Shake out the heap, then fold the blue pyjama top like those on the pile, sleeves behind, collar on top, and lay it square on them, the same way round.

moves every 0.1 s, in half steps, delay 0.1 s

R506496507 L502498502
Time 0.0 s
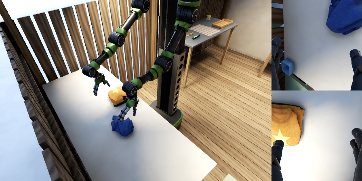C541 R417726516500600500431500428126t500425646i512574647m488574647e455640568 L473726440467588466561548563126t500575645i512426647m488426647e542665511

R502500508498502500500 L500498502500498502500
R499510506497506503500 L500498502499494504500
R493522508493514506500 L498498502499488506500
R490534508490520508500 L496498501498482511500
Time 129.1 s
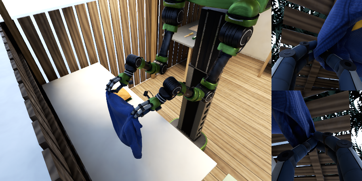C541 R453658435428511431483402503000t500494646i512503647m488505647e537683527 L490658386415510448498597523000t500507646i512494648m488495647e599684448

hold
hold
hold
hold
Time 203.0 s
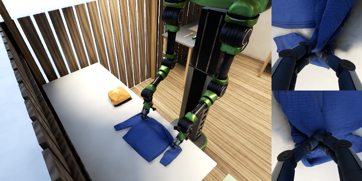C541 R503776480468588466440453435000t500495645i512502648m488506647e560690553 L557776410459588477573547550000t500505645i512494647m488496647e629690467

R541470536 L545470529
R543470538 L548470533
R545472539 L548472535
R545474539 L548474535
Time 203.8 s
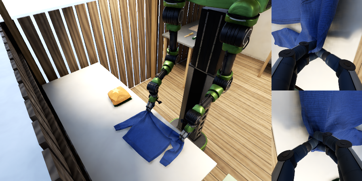C541 R516768491469589466440454434000t500495645i512502648m488506647e570688567 L571768419459588477573546550000t500505645i512494647m488496647e642687479

R560476549 L561476546
R559478547503500497500 L559476547503500495500
R557478545503500495500 L557478545
R554482540 L552482540503500495500
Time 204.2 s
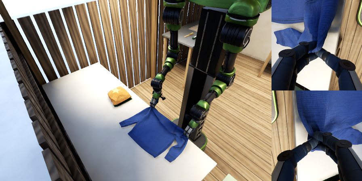C541 R525764498470590468440456434000t500495645i512502648m488506647e574686576 L581764426461590478574544551000t500505645i512494647m488496647e649685487

R547484537503500495500 L549486537
R539490530503500497500 L539490530503500495500
R532496524503500497500 L532496524503500495500
R524516517505500497500 L522516518503500493500
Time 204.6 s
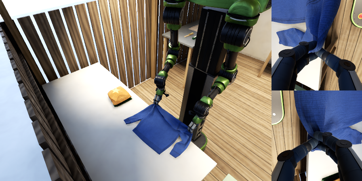C541 R533762504472591469439458433000t500495645i512502648m488506647e576683584 L588762432463591480575542551000t500504645i512494647m488496647e655681493

R517538513505500495500 L517538513503500493500
R510556508505500495500 L510556508503500493500
R505564503505500495500 L505564503505500493500
R500562498505500495500 L500564500
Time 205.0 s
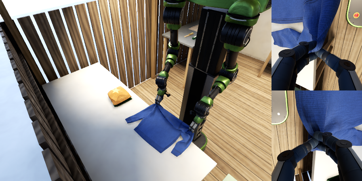C541 R536765507473592471438461432000t500495645i512502648m488506647e576683585 L591765434466592481576539552000t500504645i512494647m488496647e655681493

R495558497505500495500 L495558497503500495500
R493546495505500495500 L493546495503500495500
R493534495 L492534493
R495520497 L495520495
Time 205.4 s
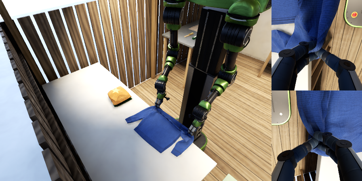C541 R536774507476593473437464431000t500495645i512502648m488506647e574685580 L591774434469593482577536552000t500504645i512494647m488496647e652683489

hold
R500504500
hold
hold
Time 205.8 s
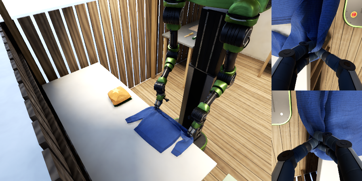C541 R535778506477594474437466431000t500495645i512502648m488506647e574685578 L591778434470594483578534553000t500504645i512494647m488496647e651684488

R500500500
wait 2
L500500500
R500500498
L500500500
hold
R500500500
L500500500
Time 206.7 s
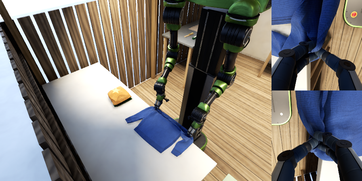C541 R535778506477594475437466431000t500495645i512502648m488506647e573685578 L590778433470594483578534553000t500504645i512494647m488496647e650684488

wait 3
R496500499 L497498497
R493498495 L492498493
R485496489498500502500 L485496489498500502500
R481494486 L481496486
R478494482497500503500 L478494484498500502500
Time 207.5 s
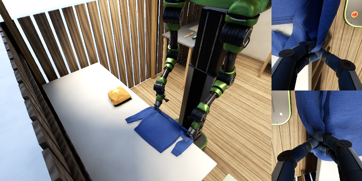C541 R534778505477594474437465431000t500495645i512502648m488506647e573686577 L589778433470594483578535553000t500504645i512494647m488496647e650684487

R476494483 L478494482498500502500
R480496484497500503500 L480496484498500502500
R483496487 L483496487498500502500
L490498492498500502500
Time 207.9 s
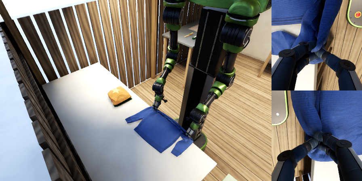C541 R530777503476593473437464431000t500495645i512502648m488506647e573686575 L586777430468593482577536552000t500504645i512494647m488496647e648685485

L495498497
hold
hold
hold
R500500500
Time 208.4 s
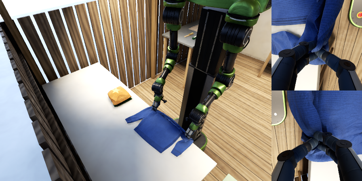C541 R529777502475593472437463431000t500495645i512502648m488506647e573687574 L585777429467593482577537552000t500504645i512494647m488496647e647686484

Li500521489
Lt500485490i500513492m500511493
Lt500504498i500496498m500494498
Lt500518500i500488499m500481500
Lt500519501i500480500
Lt500520502i500481501m500481501
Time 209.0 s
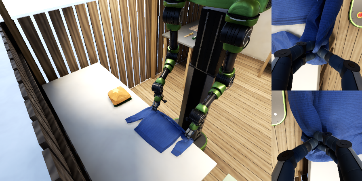C541 R529777501475593472437463431000t500495645i512502648m488506647e573687574 L585777429467593482577537552009t500514644i512488646m488487646e647686484

Lt500510501i500489501m500490501
Li500496500m500495500
Lt500501500m500499500
hold
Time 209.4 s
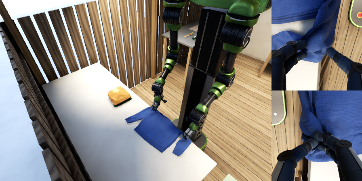C541 R529777501475593472437463431000t500495645i512502648m488506647e573687574 L585777429467593482577537552036t500527646i512474647m488474647e647686484

hold
hold
L507486503500496502500
L511470506501492504500
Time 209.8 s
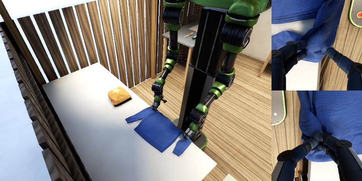C541 R529777501475593472437463431000t500495645i512502648m488506647e573687574 L585777429467593482577537552036t500527646i512474646m488474647e647686484

L518450508502484508500
L521436510504478507500
L516436507506470509500
L507446503508466509500
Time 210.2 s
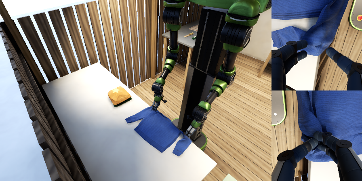C541 R529777501475593472437463431000t500495645i512502648m488506647e573687574 L587769430466592480571539559036t500527646i512474646m488474647e650684489

L495456495510462506500
L483462489511462506500
L474466485513462505500
L468470482513462505500
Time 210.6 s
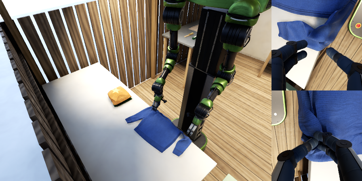C541 R529777502475593472437463431000t500495645i512502648m488506647e573687574 L586762429467592478556538573036t500527646i512474646m488474647e650683491

L461474480515462505500
L456476477513460505500
L452478476513460505500
L449480474513460505500
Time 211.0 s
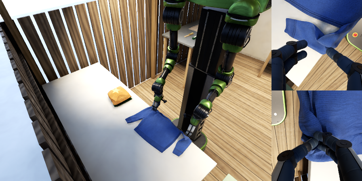C541 R529777501475593472437463431000t500495645i512502648m488506647e572687574 L581758427469592478541534585036t500527646i512474646m488474647e646685488

L447484475513462505500
L447486473513462505500
L447490473513462505500
L447492473513462505500
